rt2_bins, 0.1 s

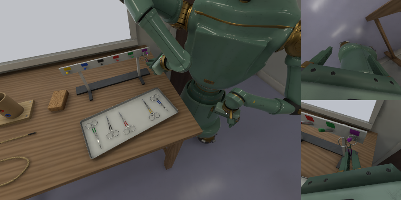R 340 -289 899, -28 -83 -48, -94 15 30, 9. L 285 139 616, 0 0 -100, 0 -100 0, 110. Camera 819 6 1299, -53 -33 -78, -51 86 -2

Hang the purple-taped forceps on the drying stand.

0 128 128 128 128 128 128 183 128 128 128 128 128 128 0
